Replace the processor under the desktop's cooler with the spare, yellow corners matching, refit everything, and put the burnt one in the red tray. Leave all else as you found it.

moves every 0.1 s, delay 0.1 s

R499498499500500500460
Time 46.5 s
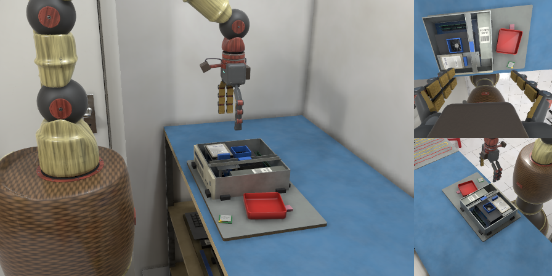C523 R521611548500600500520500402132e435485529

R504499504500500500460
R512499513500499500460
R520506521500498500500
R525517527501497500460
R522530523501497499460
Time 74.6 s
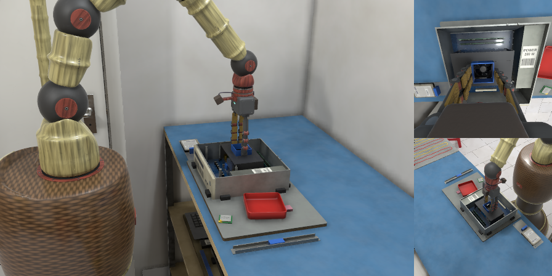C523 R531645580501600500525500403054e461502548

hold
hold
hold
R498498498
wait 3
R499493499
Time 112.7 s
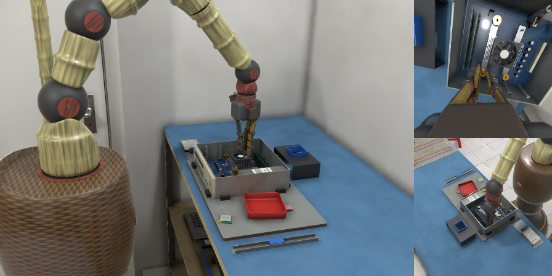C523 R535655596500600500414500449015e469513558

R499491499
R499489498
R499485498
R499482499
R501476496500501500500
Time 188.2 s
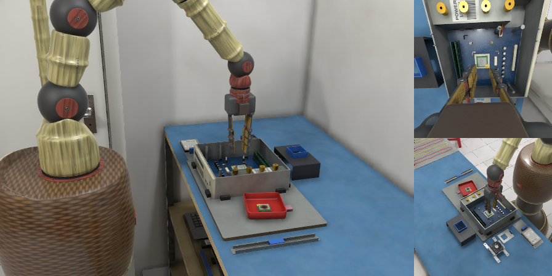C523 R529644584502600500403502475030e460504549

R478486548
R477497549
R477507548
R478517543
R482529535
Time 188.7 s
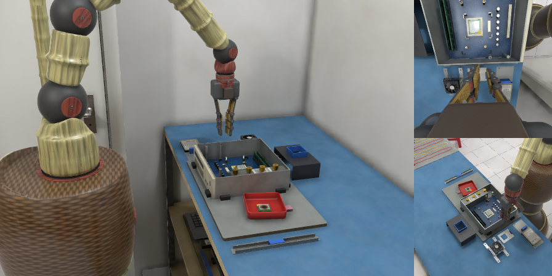C523 R517642610501600499403501475017e454503559

R487537524
R492536512
R496527503
R499513499
hold
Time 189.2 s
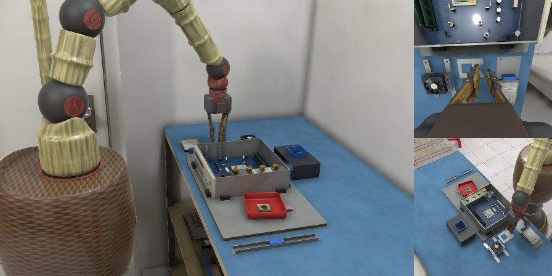C523 R512659620501600499403501475017e458513570

hold
hold
R500500500
R500502500501501501500
R499506500
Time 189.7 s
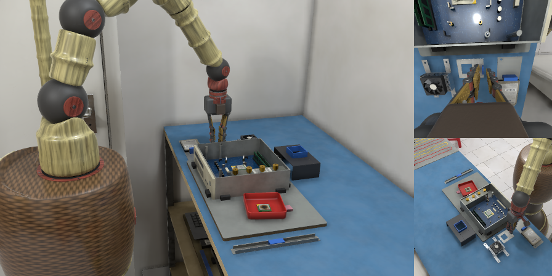C523 R512659620501600500403501475017e458513571

R499510499
R499510499
R499506499
R499502499
hold
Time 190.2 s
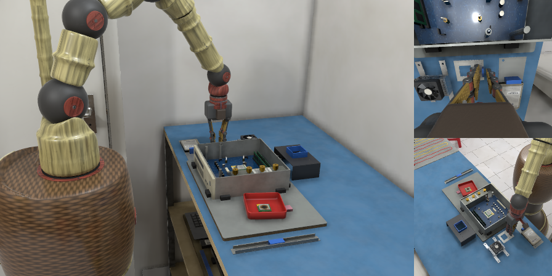C523 R512664620500600501403500476017e460516572

hold
R499498499500500499483
hold
R499498499500500500500
hold
hold
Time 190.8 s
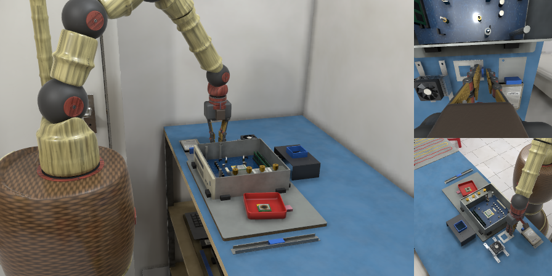C523 R512664620501600501403501476015e460516572

hold
hold
hold
hold
hold
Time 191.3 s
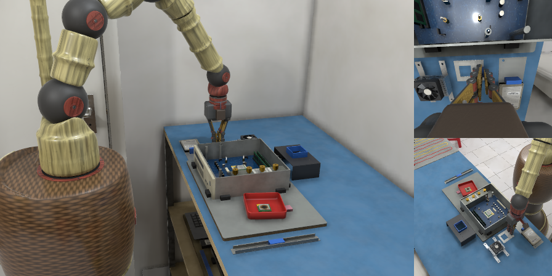C523 R512664620500600501403500476004e460516572

hold
hold
R499494499
R499488498
R500475497
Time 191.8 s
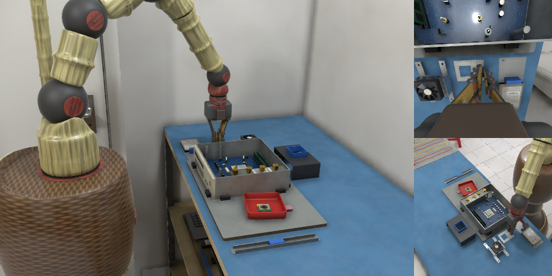C523 R512664620500600501403500476004e460516572

R500462495
R501453490
R501452482
R504457472
R506465462
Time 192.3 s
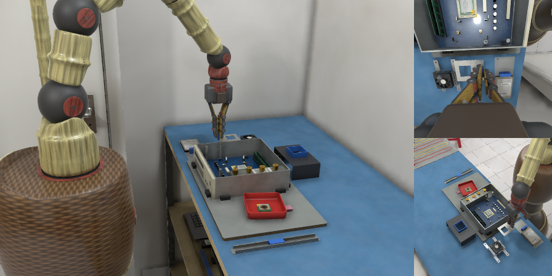C523 R513645616501600501403501476004e453505564

R507478455
R507489450
R507500449499499500500
R507508450
R505521455
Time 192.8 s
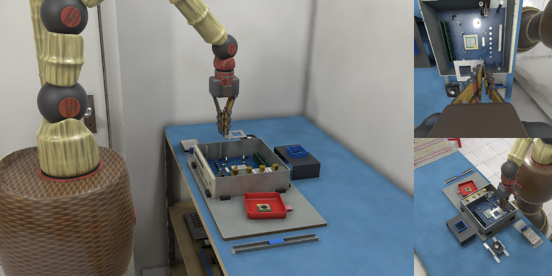C523 R517635593500600502403501476004e449497549

R504531463
R503536477
R501534488
R499523495
R499512498
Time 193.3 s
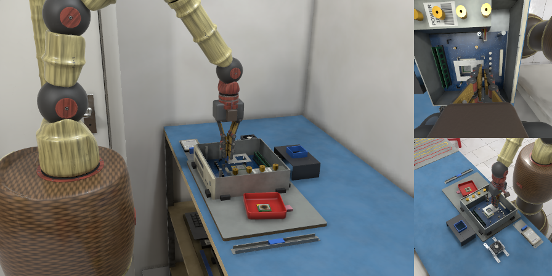C523 R519651577500600500403500475004e457503547

R499504499
R499502499
R499501499
hold
hold
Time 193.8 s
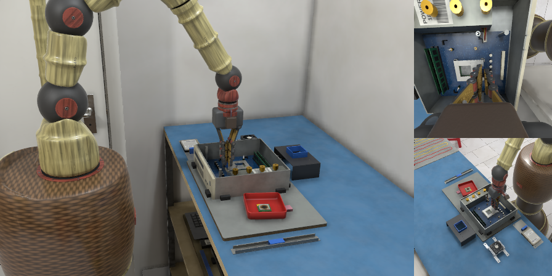C523 R519656577501600500403501475004e459505548

hold
R499501499
R500505499
R500506499
R500504499
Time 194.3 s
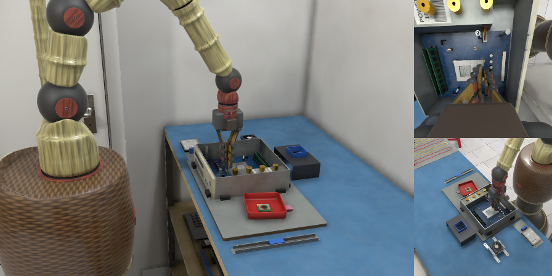C523 R519658577500600500403500475004e460506548

hold
hold
R499498499
hold
hold
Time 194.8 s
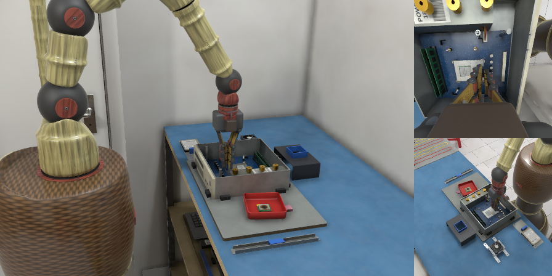C523 R519658577500600500403500475003e460506548

hold
R499498499500500500511
hold
hold
hold
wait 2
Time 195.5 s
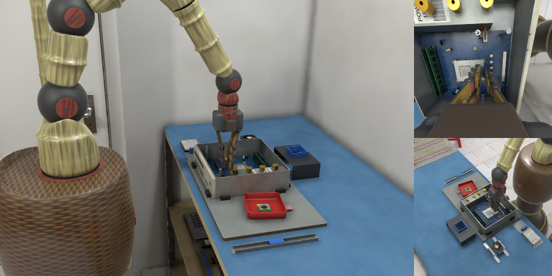C523 R519658577500600500403500475016e460506548

R499496499
R499489498
R501480502500498500540
R504470510500492500540
R509467522500483500540
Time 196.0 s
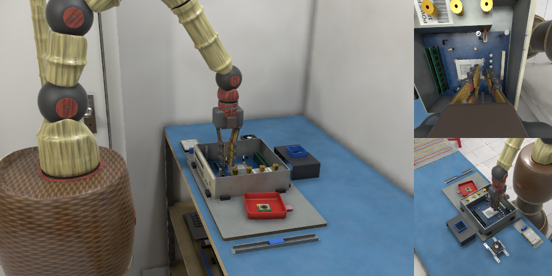C523 R519654577500600500403500474017e458504547

R515472535500473500540
R518482545500466500540
R520490550500462500540
R521494550500461500537
R520496549501462500500
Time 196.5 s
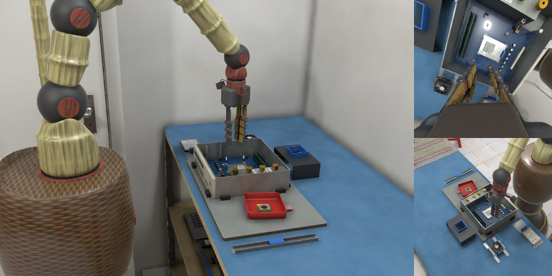C523 R528642597501600500429500430040e459505555

R520498549501462500500
R520502549501461500500
R519507549501462500500
R519513546501465500500
R516518538501471499500
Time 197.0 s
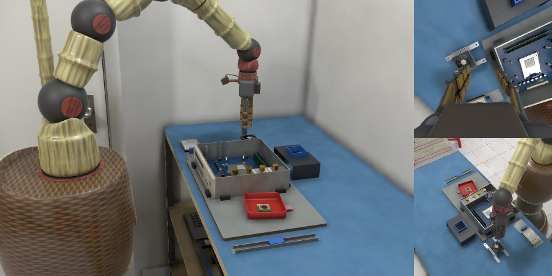C523 R539644625500600499493499400068e468517571

R510523524501480499500
R504519511501490499500
R501510502
R499501498501499499500
R499498498
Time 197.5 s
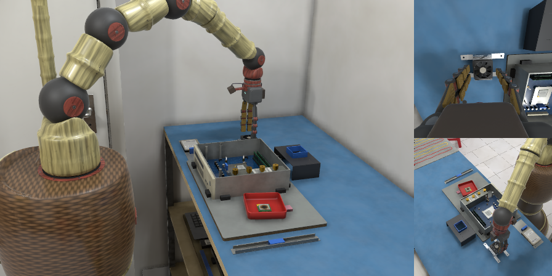C523 R544654637500600499525499403068e474529579

R499498499501500500500
hold
hold
R499499499500501500500
R498501499
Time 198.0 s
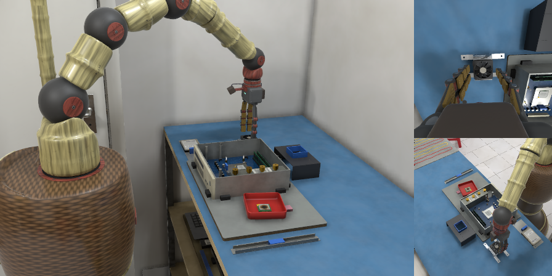C523 R544654637500600500525500403068e474528579

R498509499
R499516499
R499517499
R500512499501500499480
R499508499
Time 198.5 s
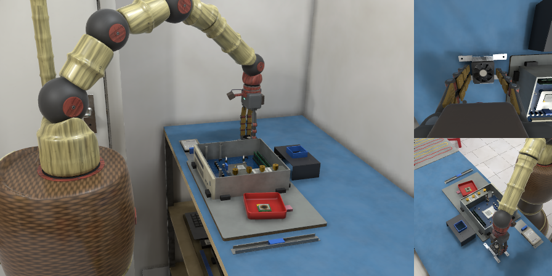C523 R543660637500600500524500403068e476532581

R498505498
R499502499
hold
R499499499
hold
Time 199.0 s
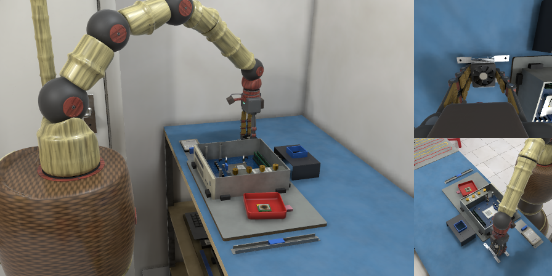C523 R544663637501600501524500403056e476533581

hold
hold
R499495499500500500504
R499488498
R499472498
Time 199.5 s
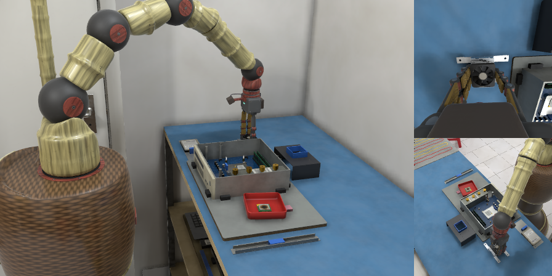C523 R543663637501600500524500403055e476533581

R499456495
R497446489
R496444482
R494449473
R492457464
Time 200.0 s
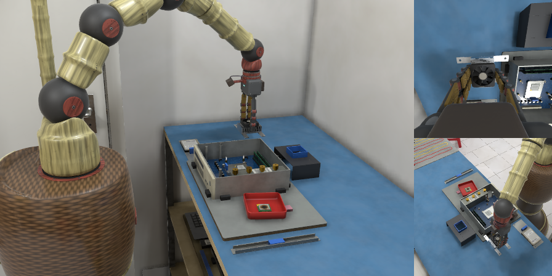C523 R542642633501600501524501403055e470520574

R490468455
R489478448
R487489445
R487497444
R487504444
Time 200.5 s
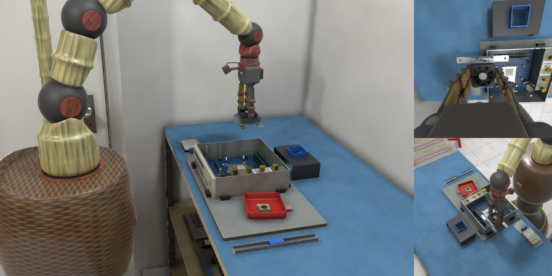C523 R537628609501600501524501403055e461505558

R488511446
R489523452
R490532460
R493538473
R496536486
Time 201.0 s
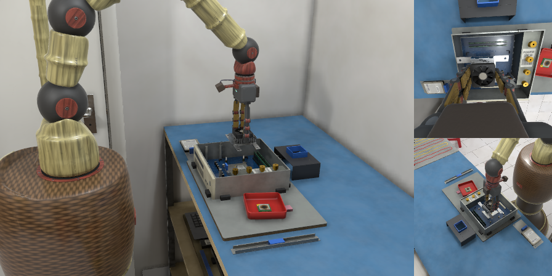C523 R532638583501600501524501403055e458502547

R498522494
R499505498
hold
hold
R499498499
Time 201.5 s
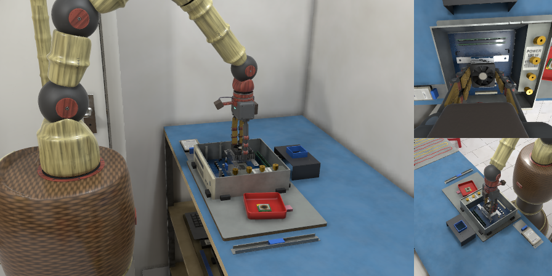C523 R531648580501600500524500403055e462505548

hold
hold
hold
hold
hold
hold
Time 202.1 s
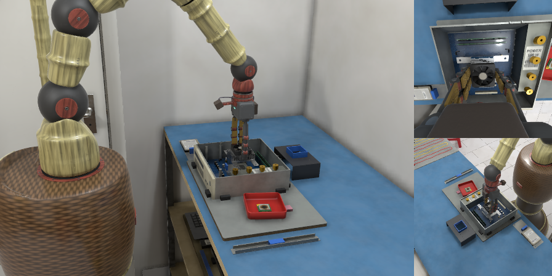C523 R531648580501600500524500403055e462505548

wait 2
R499505499
R499512499
R499514499
R500509499500500500500
R499506499
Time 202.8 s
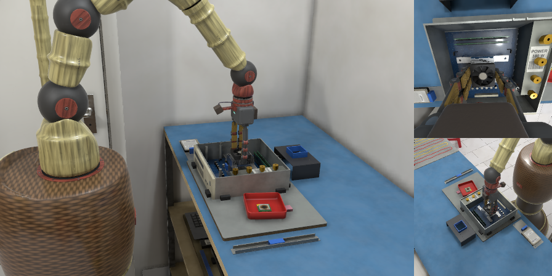C523 R531653580501600500524500403055e464508549

R499504499
R500502499
R500501499
hold
hold
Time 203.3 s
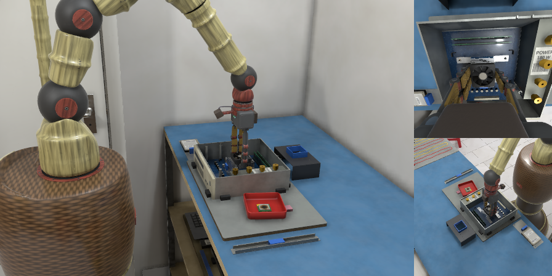C523 R531656580500600500524500403055e466509550

R500498499
hold
hold
R499498499
hold
hold
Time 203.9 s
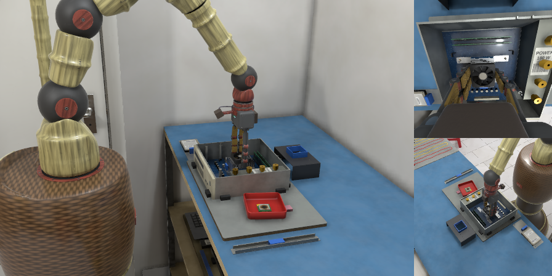C523 R531656580500600500524500403055e466509550

hold
hold
hold
R499498499500500500513
hold
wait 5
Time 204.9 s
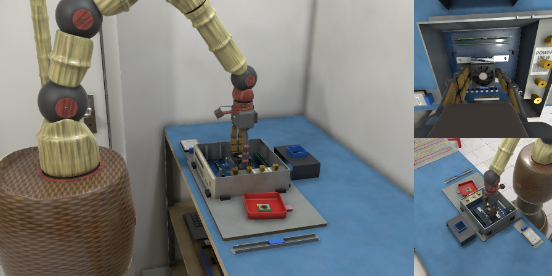C523 R531656580500600500524500403068e466509550

hold
R499496498
R499491498
R499484499
R499478499
R498473496500504500460
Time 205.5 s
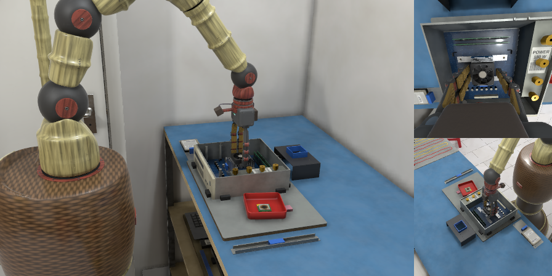C523 R531653580501600500524500403068e464508549

R497469491500510500460
R496470484500519500460
R496477478500528500500
R495485474500533501500
R495491473500534501500
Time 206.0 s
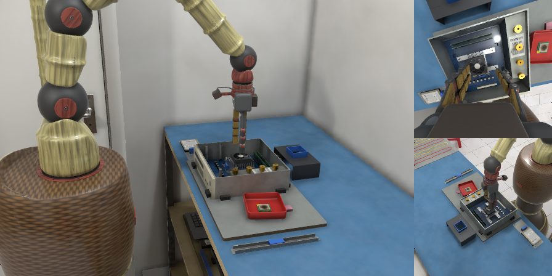C523 R530639574501600500497500400067e457500543

R495494473500534500464
R493497474500534500500
R494498474500534500500
R494500473499534500500
R494501473499534500500
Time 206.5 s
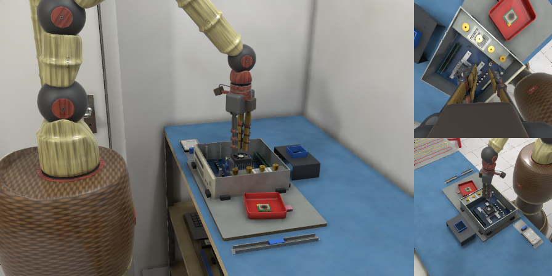C523 R527637560501600501438501422028e453497536

R494502473500534500500
R495506476500531500500
R495510480500526500500
R496510486500517500500
R498504493500507500500
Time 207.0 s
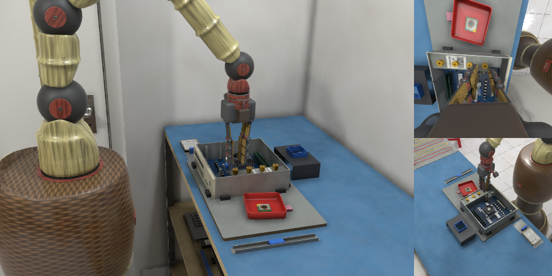C523 R525640547501600501405501469026e452497532

R499499498
R499498500499500500500
hold
hold
hold
